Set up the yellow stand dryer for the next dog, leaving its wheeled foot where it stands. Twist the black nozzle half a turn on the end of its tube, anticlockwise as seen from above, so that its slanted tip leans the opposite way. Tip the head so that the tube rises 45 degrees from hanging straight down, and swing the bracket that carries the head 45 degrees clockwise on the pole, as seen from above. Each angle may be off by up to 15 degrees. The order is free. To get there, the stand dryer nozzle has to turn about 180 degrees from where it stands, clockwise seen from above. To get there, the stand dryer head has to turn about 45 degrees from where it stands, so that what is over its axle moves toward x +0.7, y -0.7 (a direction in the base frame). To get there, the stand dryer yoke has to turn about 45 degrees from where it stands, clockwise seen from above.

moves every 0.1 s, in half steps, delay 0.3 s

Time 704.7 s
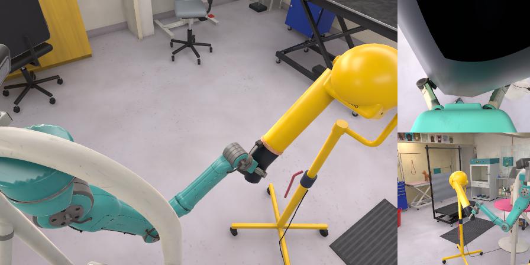C547 R567740419549583527567484428090

R453426488499504511500
R469444494500502506500
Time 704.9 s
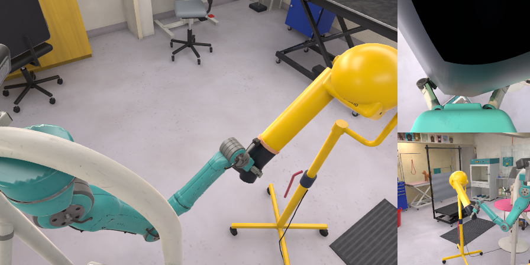C547 R561734417544587523567485427090

R487464497
hold
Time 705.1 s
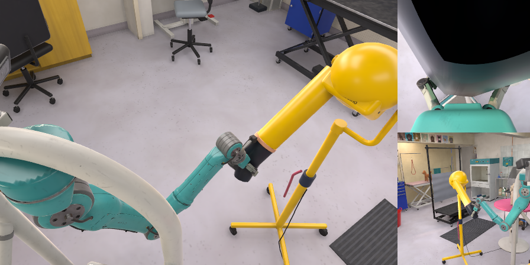C547 R556730415540589520567486427090

R496476501
hold
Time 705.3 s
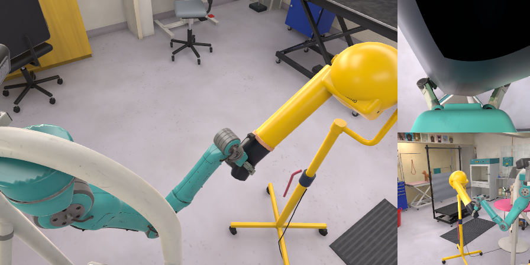C547 R554728415540590519567486427090

hold
R501496502504500501510
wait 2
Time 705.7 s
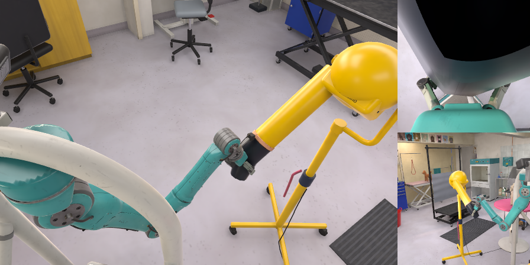C547 R554728415540590519567486427090

hold
hold
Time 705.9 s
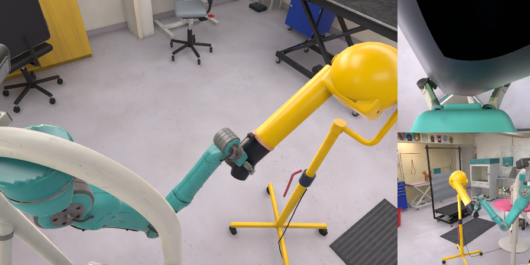C547 R554728415540590520567487427090

hold
R499498498500502500500
